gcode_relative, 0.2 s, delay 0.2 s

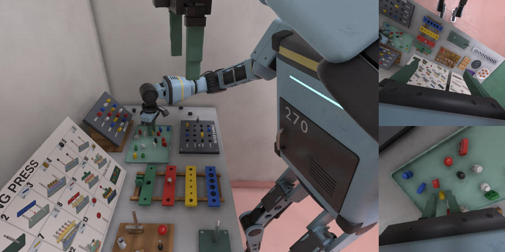R 477 -485 26, 1 0 -100, 48 88 0, 25. L 432 -13 523, 0 0 -100, 0 100 0, 110. Base. Camera 511 327 632, -21 -78 -58, -97 25 2

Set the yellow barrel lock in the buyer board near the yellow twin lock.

T1 G91 G1 X-0.2 Y0.0 Z4.8 A0.2 B0.2 C0.5 S0.0
